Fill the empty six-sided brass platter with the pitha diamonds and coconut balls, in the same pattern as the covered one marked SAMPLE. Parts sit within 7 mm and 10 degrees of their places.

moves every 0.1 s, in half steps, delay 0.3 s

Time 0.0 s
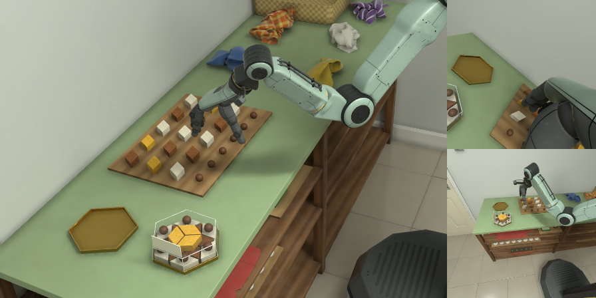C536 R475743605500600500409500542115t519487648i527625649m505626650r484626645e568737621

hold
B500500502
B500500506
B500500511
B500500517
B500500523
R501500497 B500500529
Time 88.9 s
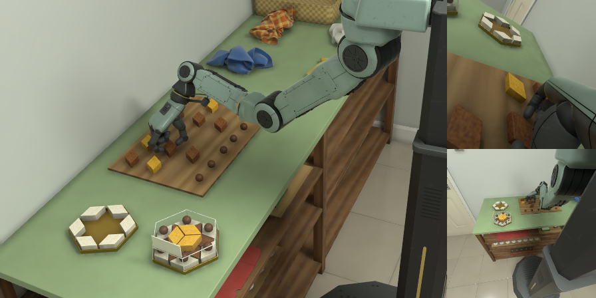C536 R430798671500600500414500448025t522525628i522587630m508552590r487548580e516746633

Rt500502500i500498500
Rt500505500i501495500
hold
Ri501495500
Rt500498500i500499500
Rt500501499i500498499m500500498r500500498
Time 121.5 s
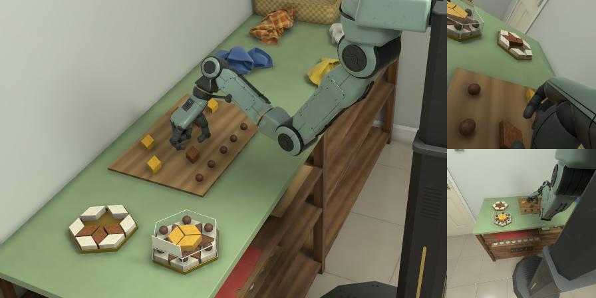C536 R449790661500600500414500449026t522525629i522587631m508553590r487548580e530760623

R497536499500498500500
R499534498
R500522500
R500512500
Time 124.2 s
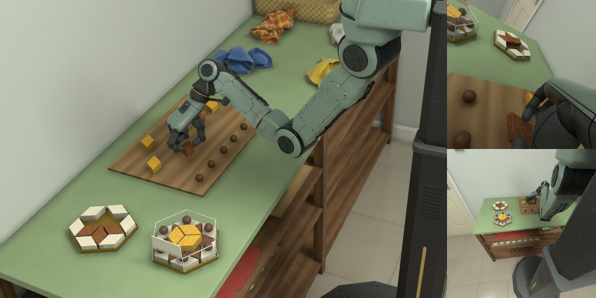C536 R445789656500600500411500454017t523530629i523580631m508553578r487549571e529761620

R437500413501534502500
R437500413501534502500t500504499i500496499r499501500
R436500412501532502500
R437500413499532503500
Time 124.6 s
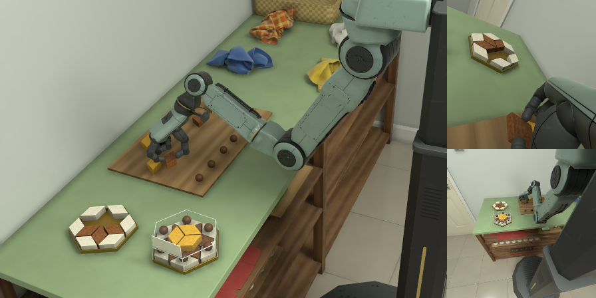C536 R432786637501600500403501477017t523531629i523580630m508553578r487550569e527764609

R436500412499534503500
R435502413500534500500
R435504413500532500500
R438504415501532502500
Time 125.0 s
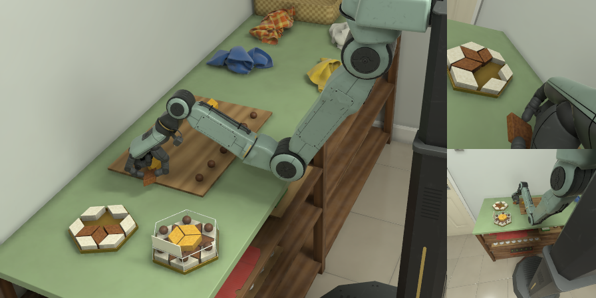C536 R419786620501600500400501500016t523531629i523580631m508553578r486551569e523764598

R445508423501534502500
R451512435501532502500
R465514453501526502500
R478512468501520502500
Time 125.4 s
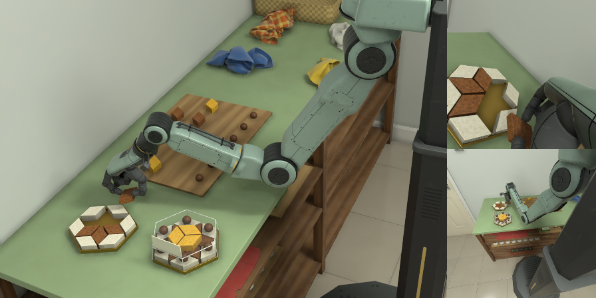C536 R404787599501600500404501528016t522531629i523579631m508553578r486551569e514760588

R490506485
R496502497500502500500
hold
hold
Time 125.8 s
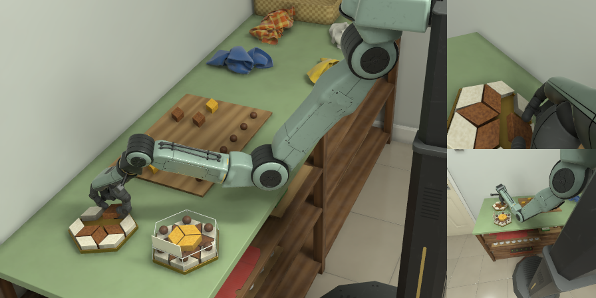C536 R395790587500600500412500548016t522531629i523579631m508553578r486551569e507755581

R504508503
R505518504
R503520505
R501518502
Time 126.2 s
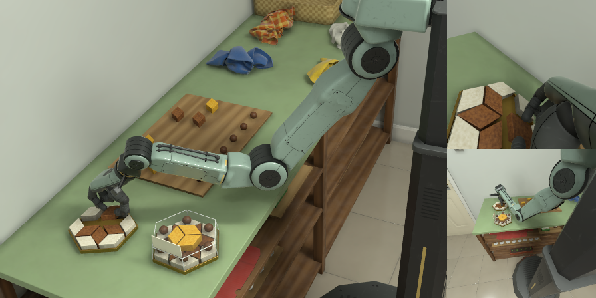C536 R395790587500600500413500549016t522531629i523579631m508553578r486551569e507755580

R500518500
R502518499
R503516501
R501510502
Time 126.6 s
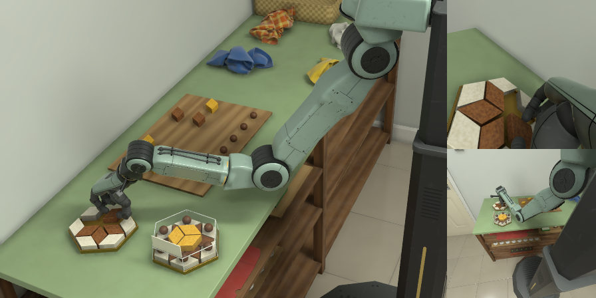C536 R395794588500600500413500549016t522531629i523579631m508553578r486551569e508756581

hold
R500500500
R500500500
hold
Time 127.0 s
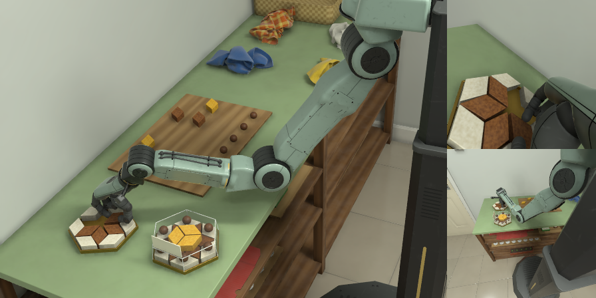C536 R396798588500600500413500549016t522531629i523579631m508553578r486551569e509757581

hold
Rt500501500i500499500
Rt500499500i500501500
R501500497
Rt500498500i500501500
R500500500t500496500i499505500m500499505r500499504
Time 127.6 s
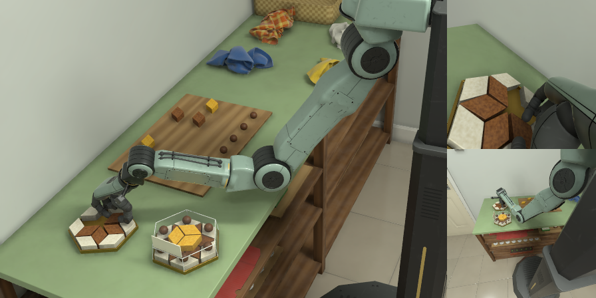C536 R396798588500600500413500549016t522531629i523579631m508553578r486551569e509757581

Rt500494500i499507500m500500507r500499506
Rt500497500m500500507r501498508
Rm500500506
Rm500500504r500499504
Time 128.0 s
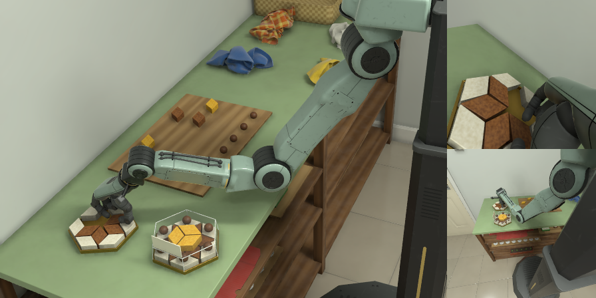C536 R396798587500600500413500549021t522528629i523583631m508552581r486550572e509757581

Rm500500503r500500502
R500496500
R501490502
R501482502
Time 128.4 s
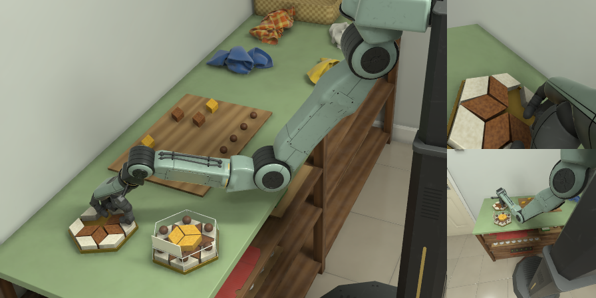C536 R395798587500600500413500549025t522525629i522587631m508552588r487548579e509757581

R502478504
R511476524
R523476551
R534482575
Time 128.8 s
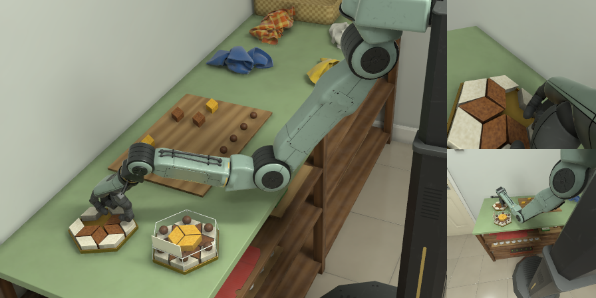C536 R396795588500600500413500549025t522525629i522587631m508552590r487548580e509756581

R540490587
R544494594
R545498596
R542500595
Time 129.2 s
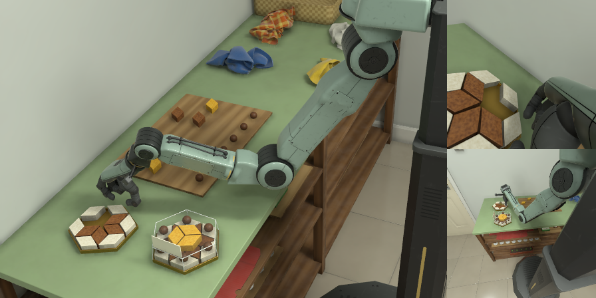C536 R401791600500600500413500549025t522525629i522587631m508552590r487548580e511759585

R542500595
R543498597502500499500
R546500598
R545500596
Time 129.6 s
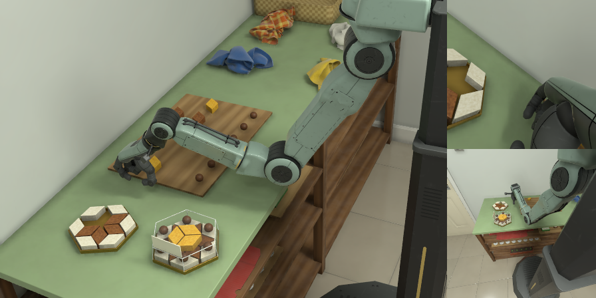C536 R411790622500600500413500548025t522525629i522587631m508552590r487548580e518762593

R542498595
R542498595
R543500597
R545500596
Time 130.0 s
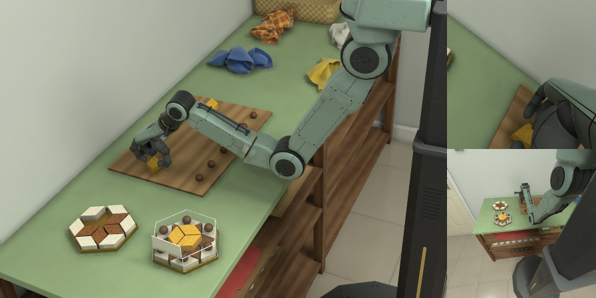C536 R420790641500600500412500548025t522525629i522587631m508552590r487548580e523764601

R544498594
R544498594
R543500597
R542500595
